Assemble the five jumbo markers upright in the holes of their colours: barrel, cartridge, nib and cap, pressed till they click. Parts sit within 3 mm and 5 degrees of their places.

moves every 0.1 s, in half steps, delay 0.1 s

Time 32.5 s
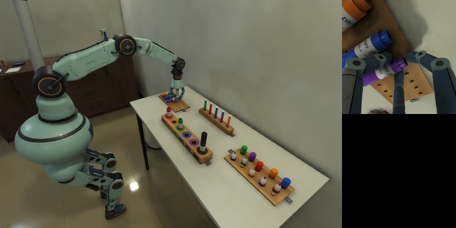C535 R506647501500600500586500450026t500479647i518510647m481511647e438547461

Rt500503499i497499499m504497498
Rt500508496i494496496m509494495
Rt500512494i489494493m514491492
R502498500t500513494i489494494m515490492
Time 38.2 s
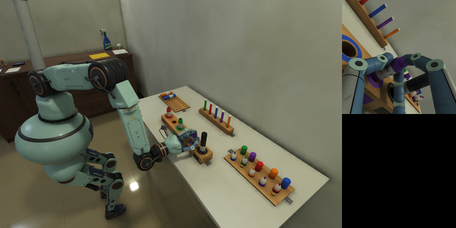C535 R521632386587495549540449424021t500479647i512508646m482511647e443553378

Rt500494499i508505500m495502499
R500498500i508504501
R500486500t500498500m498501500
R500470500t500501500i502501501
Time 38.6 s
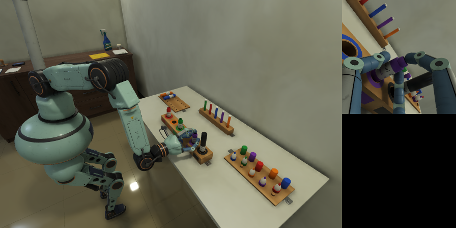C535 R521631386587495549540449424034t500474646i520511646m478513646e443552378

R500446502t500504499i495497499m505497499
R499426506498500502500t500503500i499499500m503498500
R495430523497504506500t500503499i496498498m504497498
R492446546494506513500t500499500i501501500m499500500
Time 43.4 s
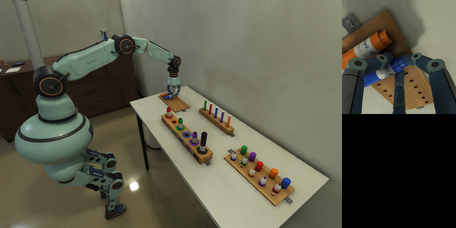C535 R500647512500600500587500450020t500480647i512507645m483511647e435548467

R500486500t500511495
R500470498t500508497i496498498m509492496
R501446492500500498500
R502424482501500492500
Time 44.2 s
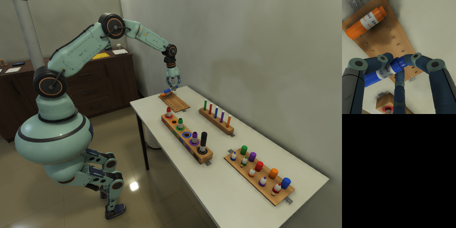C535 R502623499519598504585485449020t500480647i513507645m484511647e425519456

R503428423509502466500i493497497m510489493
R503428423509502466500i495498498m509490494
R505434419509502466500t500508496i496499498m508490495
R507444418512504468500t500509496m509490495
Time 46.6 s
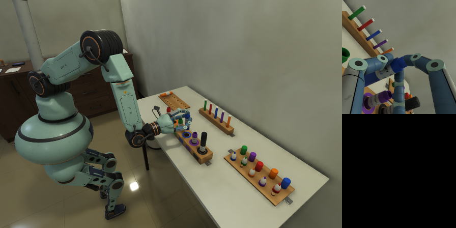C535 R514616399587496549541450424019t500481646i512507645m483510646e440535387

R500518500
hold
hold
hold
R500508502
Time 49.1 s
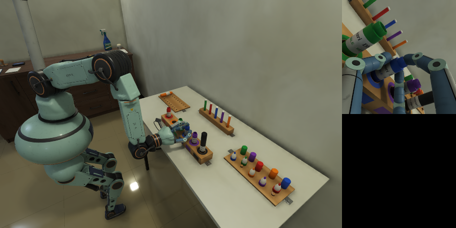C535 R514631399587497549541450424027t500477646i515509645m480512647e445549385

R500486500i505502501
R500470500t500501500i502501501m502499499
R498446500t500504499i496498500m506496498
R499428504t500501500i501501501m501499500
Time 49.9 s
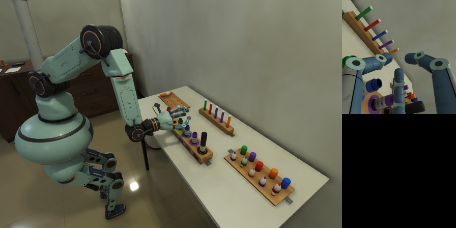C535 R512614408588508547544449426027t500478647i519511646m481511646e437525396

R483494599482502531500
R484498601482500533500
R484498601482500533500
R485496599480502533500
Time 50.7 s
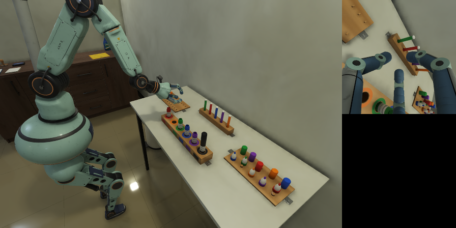C535 R506613451573559535565456438030t500477647i520511647m480511647e417500428

R486498605480502533500
R486498603480502533500
R485500599480500531500
R486500601480500533500
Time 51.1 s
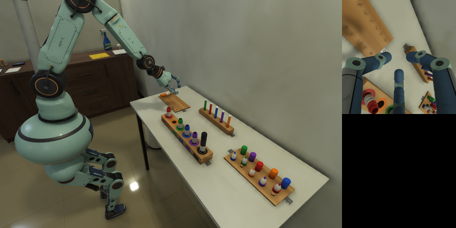C535 R502613474558578523573463443030t500477647i520511647m480511647e411499438

R486506601480500533500
R484518601482500533500
R487532597485500534500
R488548590487498534500
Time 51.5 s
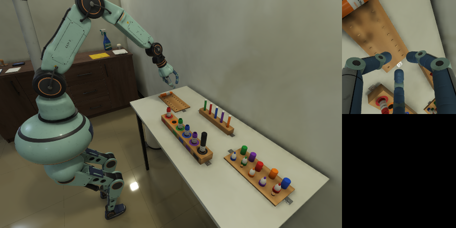C535 R499617495537592511581475446030t500477647i520511647m480511647e416507450

R490558586487496534500
R492564586488498532500
R492566586490500532500
R493564578492500531500
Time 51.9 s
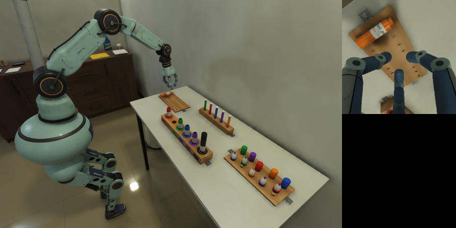C535 R496631513513599502585490449030t500477647i520511647m480511647e426528464

R494550559495498523500
R497534537498498514500
R498514516501500506500
R501504506
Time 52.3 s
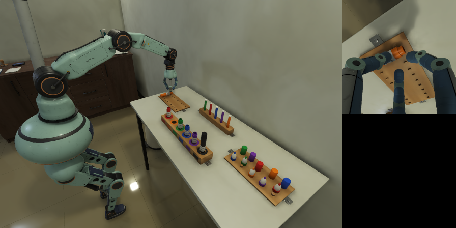C535 R494639522500600499586500450030t500477647i520511647m480511647e431545471

hold
R500500500
hold
R500502500
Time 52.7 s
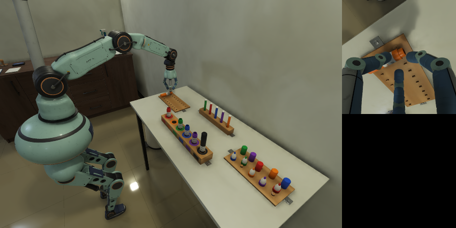C535 R494639522500600500586500450030t500477647i520511647m480511647e431545471

R500508500
R502516500
R500528500
R500536500
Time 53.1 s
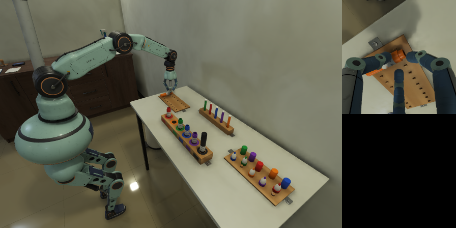C535 R494642522500600500586500450030t500477647i520511647m480511647e431547471

R500532500
R500522500
R500510500
R500504500
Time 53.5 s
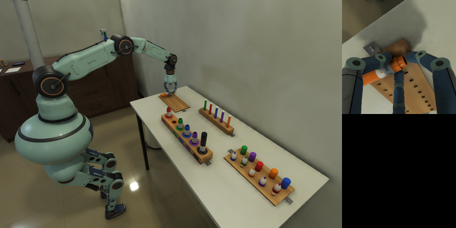C535 R494647522500600500586500450030t500477647i520511647m480511647e432550472

hold
Rt500506500i495497500m504497500
hold
Rt500501500i495497500m502499500
Rt500504498i497499498m504497498
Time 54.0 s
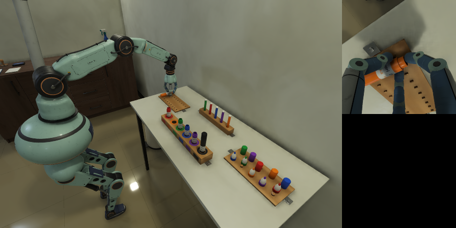C535 R494647522500600500586500450024t500479648i516509647m482511648e432550472

Rt500508496i493496496m509494495
Rt500512495i489494494m513491493
R500498500t500513494i490494494m513490492
R500486500t500512495i491495495m513490493
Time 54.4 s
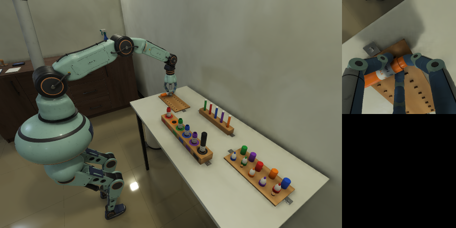C535 R494647522500600500586500450019t500481647i512507645m483511646e432550472

R500468498
R499438490501500496500t500508497i496498498m508492496
R499416478503500490500
R500406458507500481500
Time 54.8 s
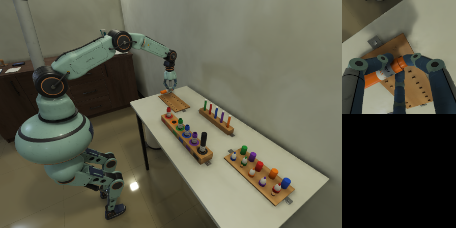C535 R494635520504600501586497450020t500481647i512507645m483511646e429538469

R499410437510502472500
R498412426512502468500
R498416424513500466500t500509496i494497497m509490495
R497418422515500466500i495498498m508490496
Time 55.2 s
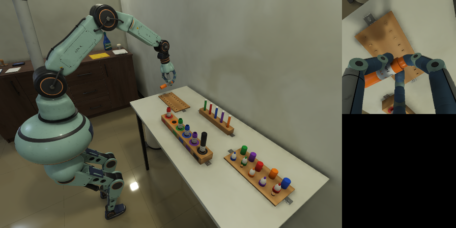C535 R495616506527596511584482448020t500481647i512507645m483511646e417511455

R497424422515502466500m508490495
R499440421516502468500t500508497i496498498
R501458419516502468500t500509496m509490494
R503480417518500467500
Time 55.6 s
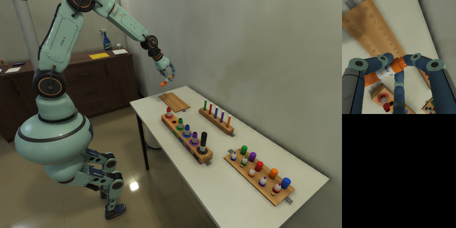C535 R496602489550584522577468444020t500481647i512507645m483511647e404496441

R501496417520498467500
R502502415522498469500
R504502413522498467500
R504500415522498467500
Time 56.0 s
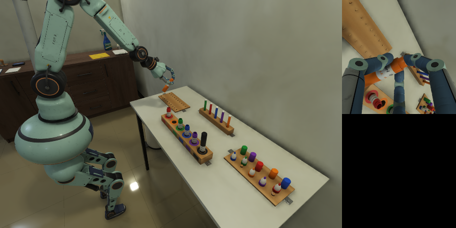C535 R496601471567565535569460440019t500481647i512507645m483511646e402492433

R504502413522498467500
R503502417520496467500i497498498m508490495
R503502417519498465500t500510496i495497498m509489495
R505502419519498465500t500511495i494496496m510488493
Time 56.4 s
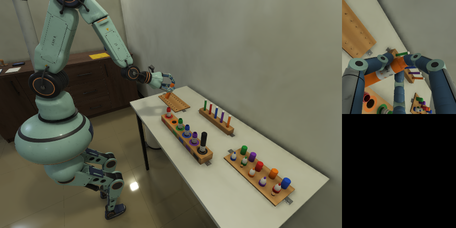C535 R497601453580540545560454435019t500481647i512507645m483510646e411496426

R505502421519500465500t500512495i493496496m512487493
R505504419519500465500
R505508421519500465500
R506522426518502467500
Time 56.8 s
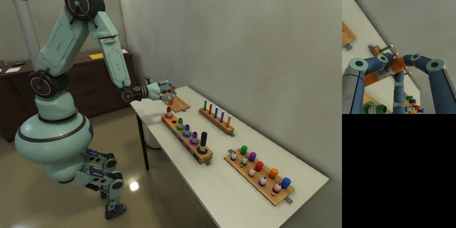C535 R498601436586513550549451428019t500481647i512507645m483510646e427508414

R506542439516502472500
R504564459509500481500
R502572482505500489500t500510496i496497498m510489494
R501562494t500508496i498499499m508490495
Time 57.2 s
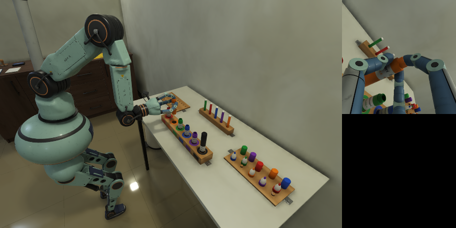C535 R498613426587496550541450424019t500481647i512507645m483510646e441528404

R500542500t500509496
R500522502
Ri499499499
hold
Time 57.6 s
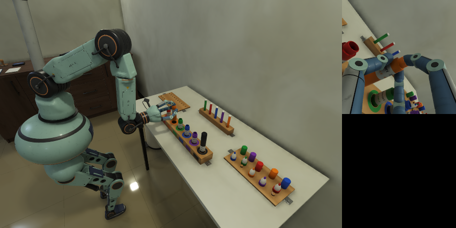C535 R498619426587496550541450424020t500480647i512507645m483510646e444534404

hold
R500506500498500502500
R500514500496500503500
R500518502
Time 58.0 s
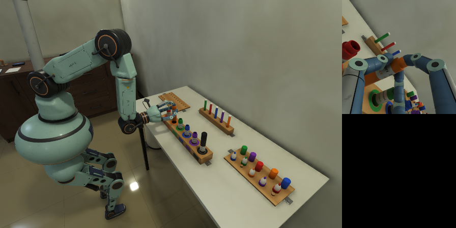C535 R498620426587497550542450424020t500480647i512507645m483510646e444535404

R500520502498500502500
R500524500
R500528500
R500532500
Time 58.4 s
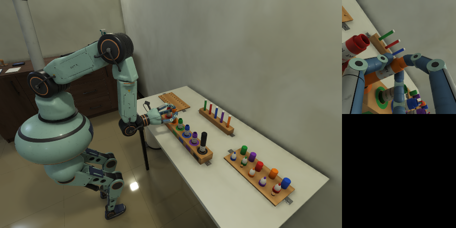C535 R498625426587498550542449425020t500480647i512507645m483510646e446539404

R500532500
R500526500
R500518500
R500510500t500510496i499499500m509489494
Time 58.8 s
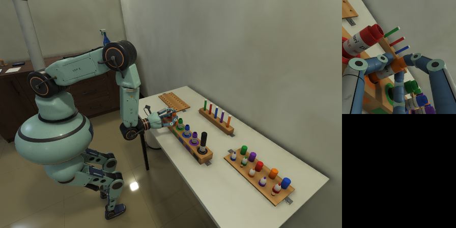C535 R498631426587498550542449425020t500480647i512507645m483510646e448545403

hold
Rt500511496i499498500m510489494
Rt500511495i498498499
Rt500508496i499499499m508492495
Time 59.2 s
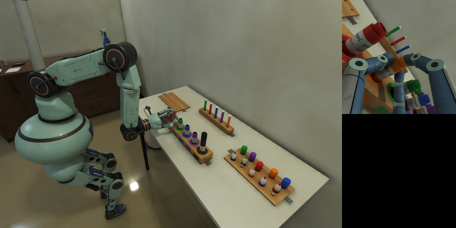C535 R498631426587498550542449425020t500481647i512507645m483510646e449545403

Rt500503499m503497499
R500502500t500499500i501501500m499500500
Rt500497500i503502500m497501500
Rt500495500i505503501m495502500
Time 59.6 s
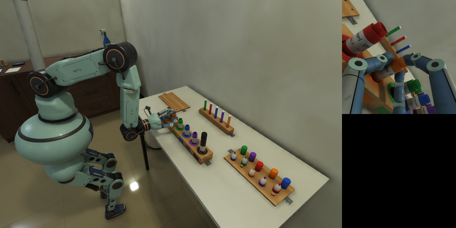C535 R498631426587498550542449425023t500479647i513508645m481512647e449546403

Rt500495500i508504501m495502500
R500498500t500497500m497501500
R500484500m499500500
R500466500t500506500i497499501m505497500
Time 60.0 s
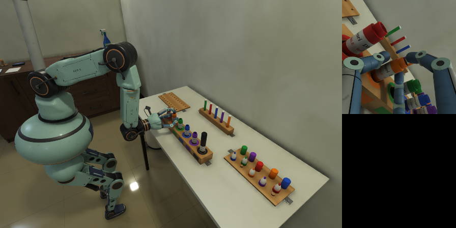C535 R498630426587498550542449425034t500474647i520512646m477513647e448544403

R500440500i497499501
R500418502t500506500i497498501
R496410515497500505500t500503499i498498499m503498499
R494418529494500513500t500506498i493495497m508496497
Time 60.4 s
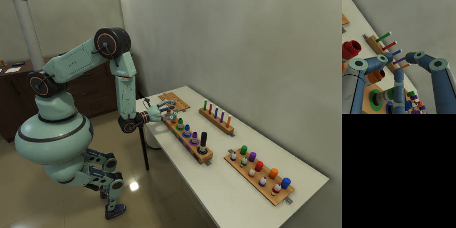C535 R498615428587500549543449425024t500481647i517510647m482510647e441528406

R489440552489498522500t500501500i499499500m502499500
R486466571484498528500t500499501
R483486579482498533500
R481494583481498535500
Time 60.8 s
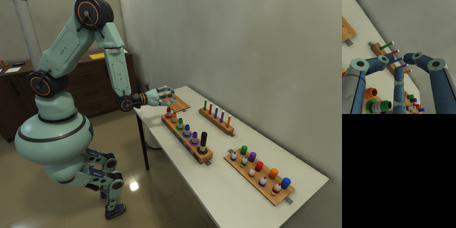C535 R495606441584522549553451431020t500482647i516509646m485509646e426507418

R483496581481498537500
R483496581481500537500
R483498579481500535500
R483498583479500535500
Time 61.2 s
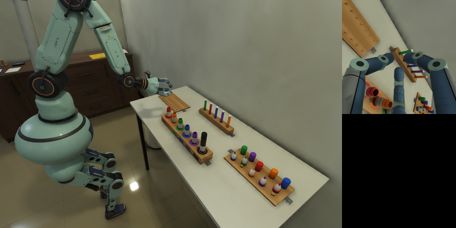C535 R491606459575549544565457438020t500482647i516509647m484509647e409495429

R483498585479502535500
R483498585479502535500
R483500585479502535500
R483500585479502535500
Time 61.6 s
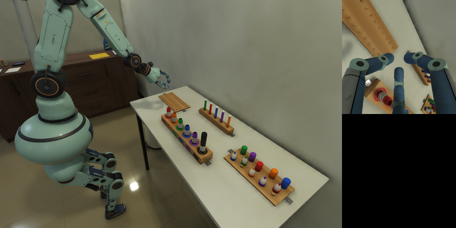C535 R488606477560573533574465443020t500482647i516509647m484509647e400492435

R483500585479502535500
R483500585478502533500
R482502587478500533500
R483500585481500535500
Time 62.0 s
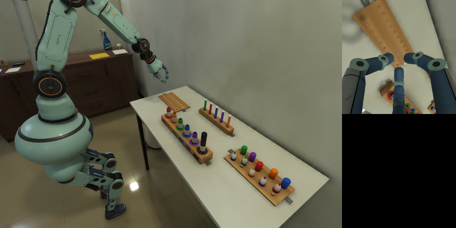C535 R484606495540590519581475446020t500482647i516509647m484509647e403496444

R485500583483500537500
R485500581483498537500
R487500581483498537500
R488500576485500534500
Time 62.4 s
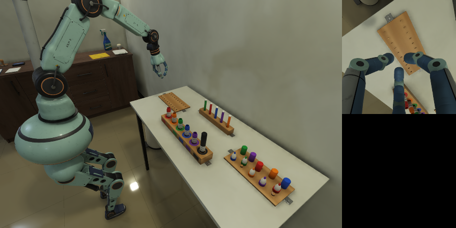C535 R479606513515599506585490449020t500482647i516509647m484509647e411507457

R490500560489500526500
R493500539494498517500
R495498519497498510500
hold
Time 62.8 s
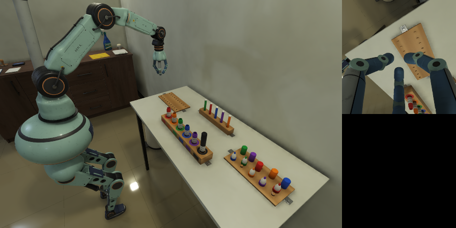C535 R477606522500600500587500450020t500482647i516509647m484509647e417518465

hold
hold
B500499500
B501496500
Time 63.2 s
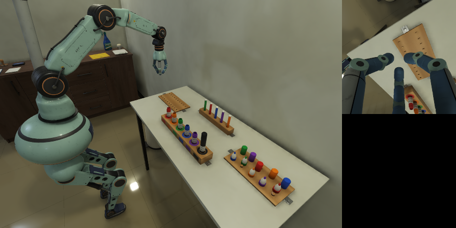C535 R477606522500600500587500450020t500482647i516509647m484509647e417518465

B503493500
B504489500
B505486500
B505482500
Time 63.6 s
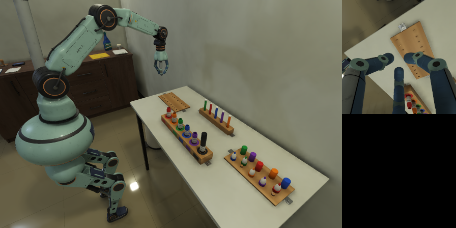C535 R481606519500600500587500450020t500482647i516509647m484509647e420518462

B506479499
B508476499
B509474500
B510471500
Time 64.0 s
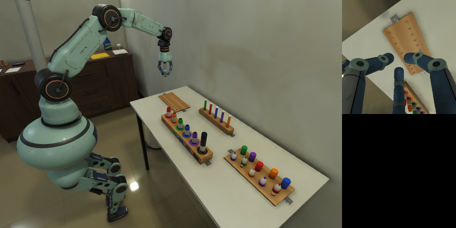C535 R489606512500600500586500450020t500482647i516509647m484509647e428518455

B510469499
B511466499
B512464500
B512464500
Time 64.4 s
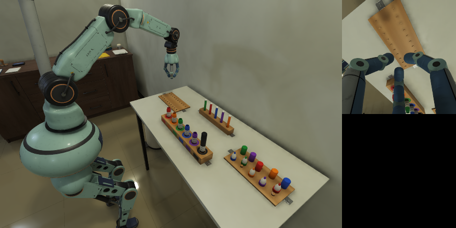C535 R500606501500600500586500450020t500482647i516509647m484509647e439518444

B512463499
B512462499
B513460499
B513461499
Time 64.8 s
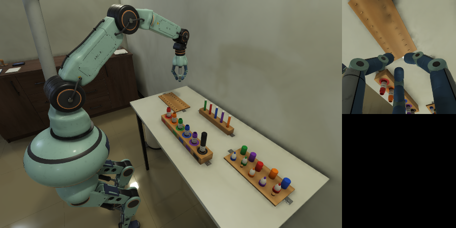C535 R513606489500600500586500449020t500482647i516509647m484509647e452518432

B513462500
B512463500
B512463499
B511464499
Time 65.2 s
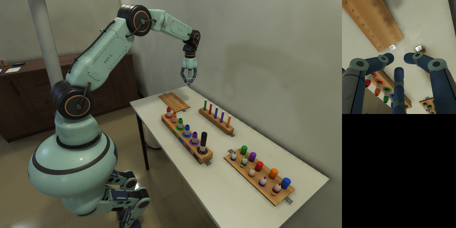C535 R526606477500600500586500449020t500482647i516509647m484509647e465518421

B511466500
B511468500
B510470499
B509473499
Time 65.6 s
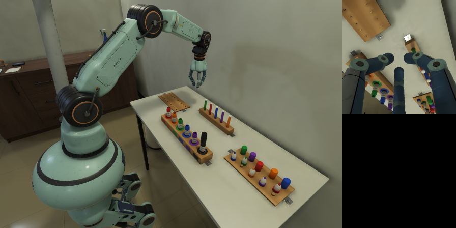C535 R537606467500600500586500449020t500482647i516509647m484509647e476518410

B508476500
B507479500
B506482500
B505485499
